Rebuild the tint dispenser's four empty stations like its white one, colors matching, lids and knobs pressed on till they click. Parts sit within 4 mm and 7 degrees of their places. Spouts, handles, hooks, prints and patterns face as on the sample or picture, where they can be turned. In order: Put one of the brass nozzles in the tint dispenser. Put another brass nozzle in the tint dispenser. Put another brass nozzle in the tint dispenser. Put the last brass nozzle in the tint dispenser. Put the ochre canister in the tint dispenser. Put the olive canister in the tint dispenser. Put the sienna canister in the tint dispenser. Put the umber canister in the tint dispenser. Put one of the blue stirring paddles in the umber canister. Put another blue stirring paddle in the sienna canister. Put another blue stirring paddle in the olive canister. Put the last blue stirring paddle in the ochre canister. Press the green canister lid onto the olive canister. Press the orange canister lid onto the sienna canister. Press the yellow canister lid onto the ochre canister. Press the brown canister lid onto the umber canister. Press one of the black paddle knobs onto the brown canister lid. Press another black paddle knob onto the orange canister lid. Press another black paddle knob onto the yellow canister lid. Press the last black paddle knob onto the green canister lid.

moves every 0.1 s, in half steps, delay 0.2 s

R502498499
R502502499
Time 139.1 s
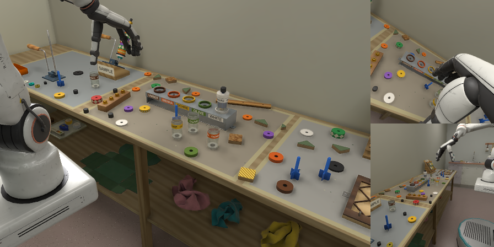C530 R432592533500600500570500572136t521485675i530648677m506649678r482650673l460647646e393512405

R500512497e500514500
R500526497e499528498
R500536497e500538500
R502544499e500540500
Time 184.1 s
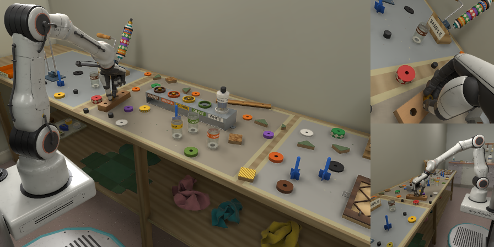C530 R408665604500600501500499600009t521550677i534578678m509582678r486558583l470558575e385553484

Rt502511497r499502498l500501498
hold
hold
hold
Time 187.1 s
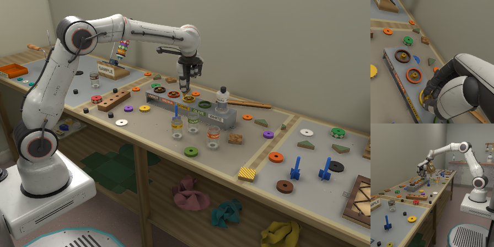C530 R501643578500600500509500600008t522551677i534578678m509582678r486561579l469559572e418564489

R563522480
R535524490500504497500
R513516497
hold
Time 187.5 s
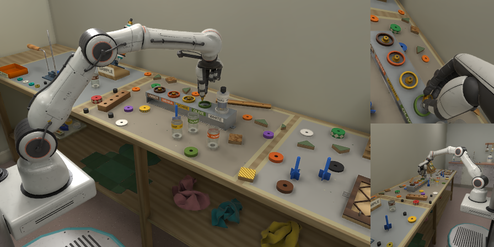C530 R520646572499600500511500599008t522551677i534578678m509582678r486561579l469559572e431574491

hold
hold
hold
hold
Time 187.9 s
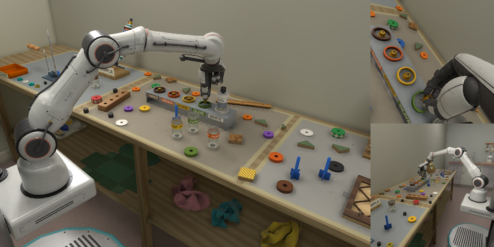C530 R522648572500600500513500599008t522551677i534578678m509582678r486561579l469559572e432574491

R496498501
hold
hold
hold
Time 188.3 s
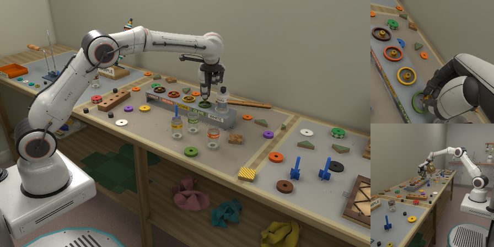C530 R522648572500600500513500599008t522551677i534578678m509582678r486561579l469559572e431574491

R499508498
R499520498
R497524500
R497520500
R499518498
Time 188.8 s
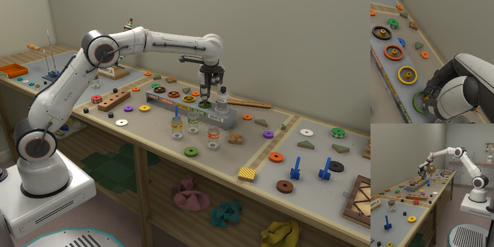C530 R522651572501600500513500599008t522551677i534578678m509582678r486561579l469559572e431574492

R499518498
Rt500513496i499494498m499492496
hold
hold
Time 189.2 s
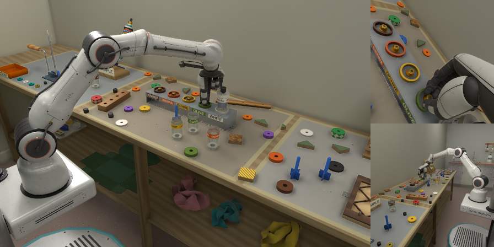C530 R522655572501600500512500599008t522551677i534578678m509582678r486561579l469559572e432575492

R499498498
Rt500510497i499496499m500494498
Rt500503499i500499499m500498499
Rt500499500i500501500m500501500
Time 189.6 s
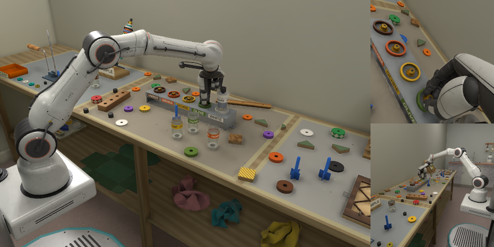C530 R522656572501600500512500599008t522551677i534578678m509582678r486561579l469559572e432575492

Rt500499500i500501500m500501500
Rt500498500i500502500m500502500
Rt500497500i500502500
Rt500494500i500506500m500504499r500499502l500499502
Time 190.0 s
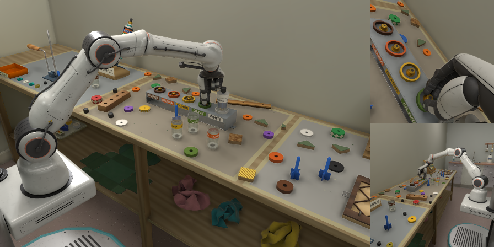C530 R522656572501600500512500599010t522550677i535580678m509584679r486561579l469559572e432575492

Ri499506500r500496504l501496504
Rt500494500r500499507l500499506
Rt499494500i500504500m500500501r500499505l501497505
Rt499494501i500504501m500499500r500500509l501499507
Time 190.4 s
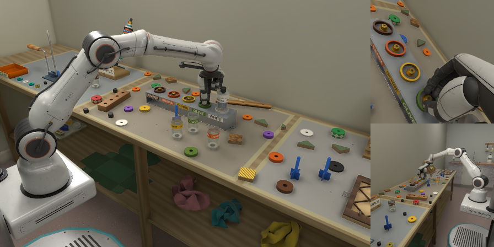C530 R522656572501600500513500599015t522549676i534583678m509587678r486559581l469558574e432575492

Rt500496501i500503501r500499508l501498507
Rt500500501i500501500m500499499l501500505
Rt501505499i500498499m500497498r500500499l501501499
Rt501509498i500496499m500496498r500500496l501501496
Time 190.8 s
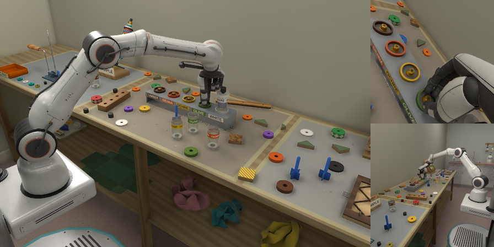C530 R522655572501600500512500599018t521547675i533585677m509587678r486558589l469555581e432575492

R499496498r500500497l501501497
R499476498t500498500i500504501m500504501l501500500
R495456494t499481502i501516501m500516502r500500503l500500502
R479448474500498500500t499472503i500522501m500523502l500500503
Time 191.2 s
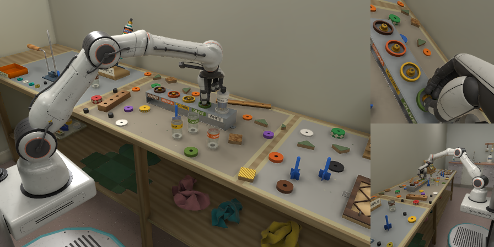C530 R522656572500600500512500599007t522555674i533582677m509583676r486557590l470556580e432575492

R463452451500496500500t499477502i500519501m500518501r500500503
R450462432m500510500r500500502l500500502
R444476424500498500500
R440488420
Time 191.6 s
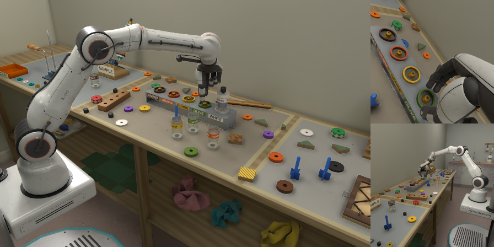C530 R519648569501600500512500599046t521534676i533600678m509601678r486557592l470556583e427569488

R440494420500498503500
R441500421
R441502421497498503500
R443508423497496503500
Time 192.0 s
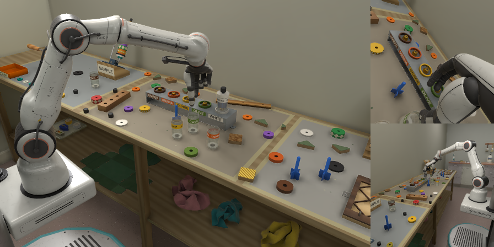C530 R505643550502600501510498599060t521526677i533607678m509607678r486557594l469556584e413559478

R447512428
R460520447
R476520470497498503500
R489516486
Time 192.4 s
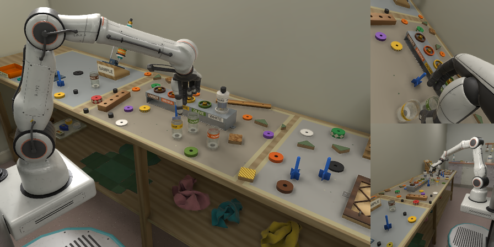C530 R493645534502600501509499600060t521526677i533607678m509607678r486557594l469556584e400554470

hold
hold
hold
R500518500
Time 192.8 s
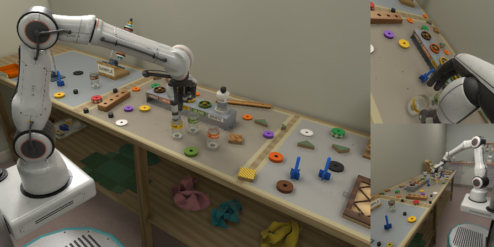C530 R490648530501600500508500600060t521526677i533607678m509607678r486557594l469556584e398553469

R501538502
R503546500
R500542500
R500530500502500499500
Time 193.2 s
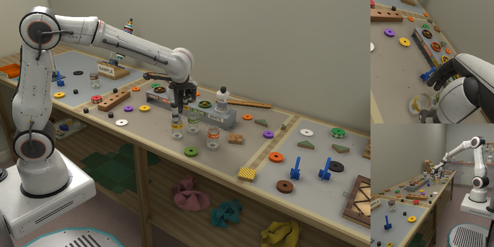C530 R490652530501600500508500600060t521526677i533607678m509607678r486557594l469556584e400554470

R499520498
R499508498
hold
hold
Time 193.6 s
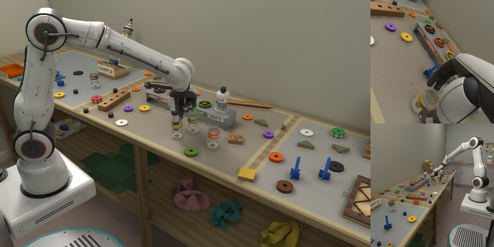C530 R491660531500600500508500600060t521526677i533607678m509607678r486557594l469556584e403554471

Rt500507500i500494500m500495500
hold
Rt500506500i500494500m500495500
Rt500505500i500494500m500495500
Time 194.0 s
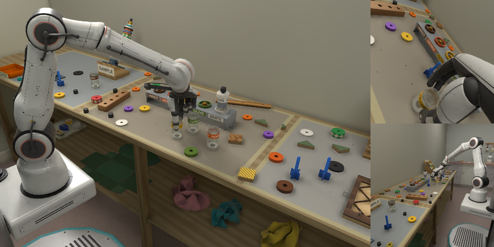C530 R491660531501600500508500600054t521529677i533604678m509605678r486557594l469556584e403554471

Rt500504500i500494500m500495500
Rt500504500i500494500m500495500
Rt500499499i500499499m500495500
Rm500499500
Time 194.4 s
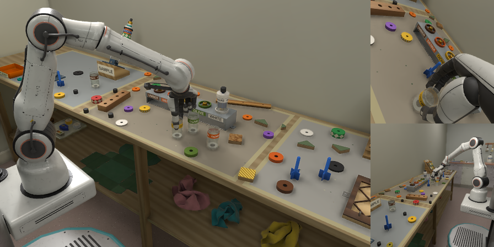C530 R491660531501600500508500600043t521534677i533597679m509599678r486557594l469556584e403554471

Rt501507499i500495499m500499500r500500499
Rt501514498i500493499m500498499r500500496l501500497
Rt501517497i499491499m500495498l501501496
Rr500500496
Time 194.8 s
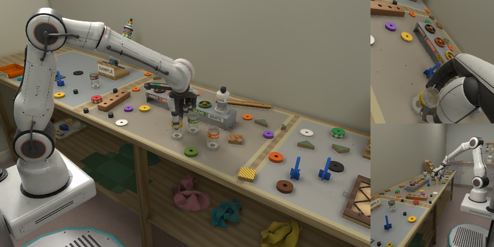C530 R491660531501600500508500600043t521533676i534596678m509597678r486557594l469556584e403554471

Rm500494498r500500496l501501496
Rt502514497i499491498r500500496
Rr500501496l500501497
Rr500501496l500501497
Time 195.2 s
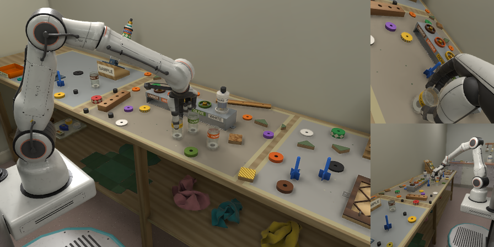C530 R491660531501600500508500600040t520536676i534596679m509597678r486557589l470557580e403554471

hold
R499486498r499501496l500501497
R499464498
R500436503500498500500r499501497l500501497
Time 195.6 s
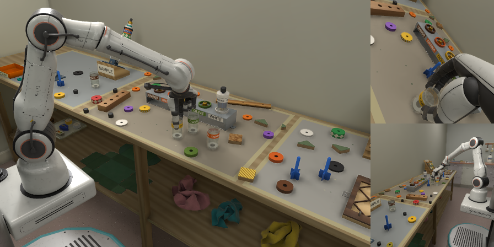C530 R491660531501600500508500600040t521536676i534596679m509597678r486558583l470558576e403554471

R502412509500496500500
R506400523500496500500r500502498
R509400539500496500500
R512416560498494501500
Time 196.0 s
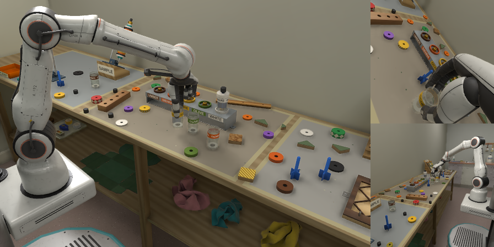C530 R491644532501600501506499600040t521536676i534596679m509597678r486559580l469559573e399553470

R517440579498494501500
R521466596501494502500
R522490603503494500500
R523510605502496499500
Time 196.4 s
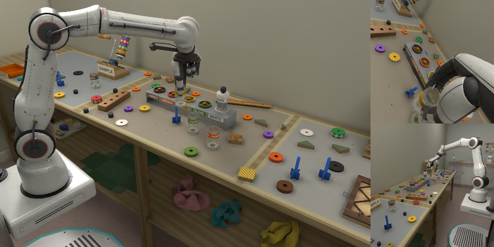C530 R494629544501600500502500600040t521536676i534596679m509597678r486560579l469559572e403555473

R523520605502496499500
R522526603
R521532599504498499500
R517534581503496497500
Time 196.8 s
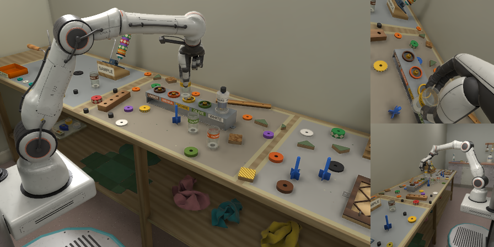C530 R499629566500600499498501600040t521536676i534596679m509597678r486560579l469559572e415561484

R511534555503496497500t503514497i498490497
R505524529
hold
R502500499
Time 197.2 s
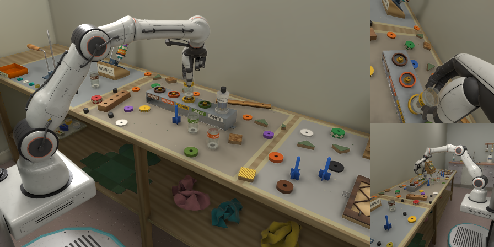C530 R503637585500600499495501600040t521535677i534596678m509597678r486560579l469559572e424570494

hold
hold
hold
hold
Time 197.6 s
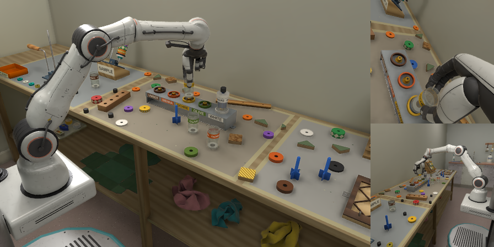C530 R504638586501600500496500600040t522535677i534596678m509596678r486560579l469559572e424571495

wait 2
R502506499t502522495i498487497m500492497r500501501l500500501
R503514500t503530492i498483496m499488496
R500520500i498483495r499501500
R499518498t503530492i498482495l501500500
R499518498m500488496l501500499
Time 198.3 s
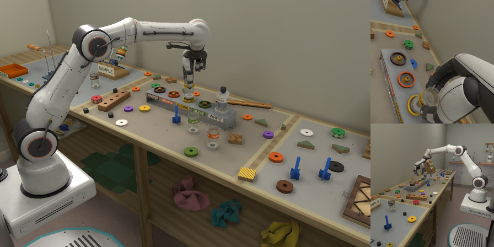C530 R504640586501600500496500600039t522536677i534595678m509596677r486561580l469559573e425571495

R499526498
R499536498
R499544498t503531491i497484496m500488496r500500499
R500542497i498488497m500487496
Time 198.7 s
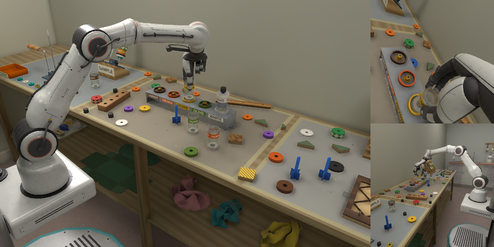C530 R504642586501600501496499600038t521536677i534595678m508596677r485561580l469559572e425571495

R500534497
R500536497
hold
hold
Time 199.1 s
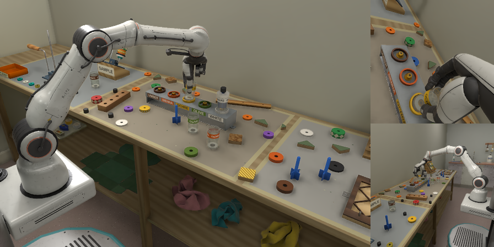C530 R504645586501600501496499600035t522538676i534590677m508597677r485561579l469559572e425571496

R491518495504498489500
R484516493510498477500
R480514491511500473500
R482512491508500475500
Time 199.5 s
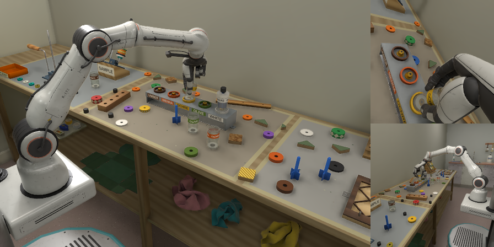C530 R504647586504600502495498600034t522539676i534590677m508598678r485561579l469559572e424570495

R488510494506500485500
hold
hold
hold
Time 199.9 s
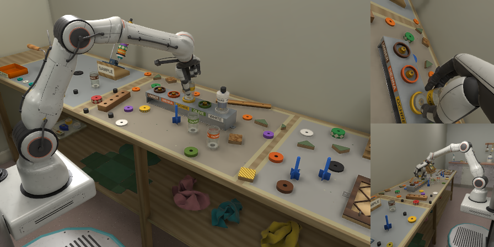C530 R502647585521597509495492600034t522539676i534590677m508598678r485561579l469559572e414562489

R499506498t501514497i499495499m500492498
R499502498t500499500i500499500m500499500
Ri500501500m500501500
Rt500499500i500502500m500501500
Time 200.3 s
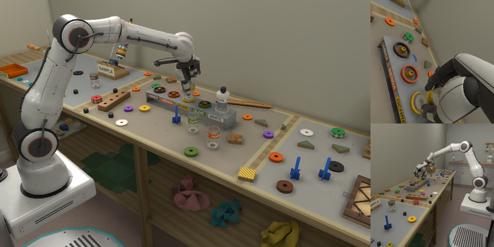C530 R502647585521597509495492600035t522538676i534590677m508599678r485561579l469559572e414562489

Rt500499500i500503500m500502500
Rt500498500i500503500m500502500
Rt500491500i500512500m500508499r500498505l501498504
Rt500491500i500512500m500508499l500498504
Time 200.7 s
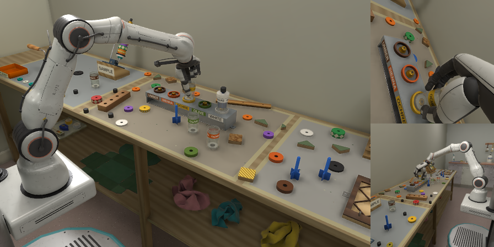C530 R502648585521597509495492600040t522536676i534592677m508601679r485561579l469559572e414562489

Rm500504499r500497510l501497508
Ri500504500m501499500l500499505
Rr500500505l501499503
Rr500500503l501500502
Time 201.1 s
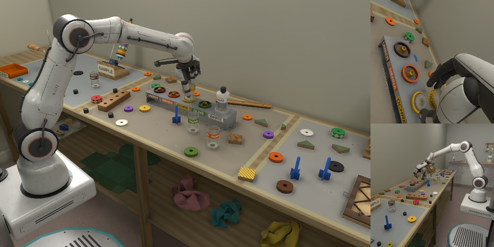C530 R502648585521597509495492600058t522527676i534605677m508608678r486558587l469556578e414562489

Rr500500503l501500502
Rl500500502
Ri499501501r500500502l500500503
hold
R499496498498500501500
R504490499496500508500
R511484501494500515500
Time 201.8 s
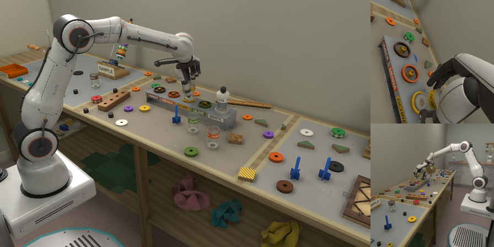C530 R502648585521597509495492600059t522527676i533607678m509606678r486558593l469556584e414562489

R515482503492500519500
R515482503491500520500l501499500
R514482501492500519500
R513484500494500515500
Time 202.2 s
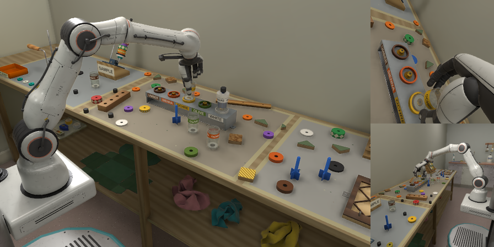C530 R503645586512599505495496600059t522527676i533607678m509606678r486558593l469556584e419566492

hold
hold
R497498500500500500500
hold
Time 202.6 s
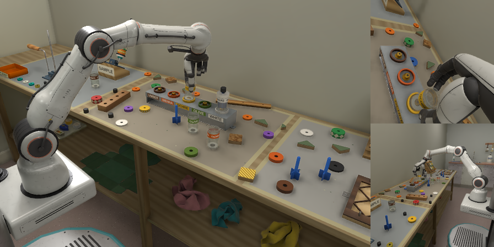C530 R506643586501600500495500600059t522527676i533607678m509606678r486558593l470555584e426572496

R499498498
Rt500502501i500496500m500497500
Rt500504501i500494500m500495500
Rt500504500i500494500m500495500
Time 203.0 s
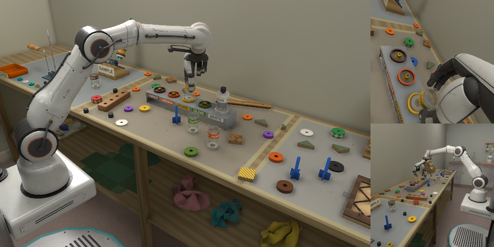C530 R505643586501600500495500600059t522527676i533606678m509606678r486558593l470555584e426572496

Rt500505500i500494500m500495500
Rt499505500i500494500m500495500
Ri500494500m500495500
Rt500505500i500494500m500495500
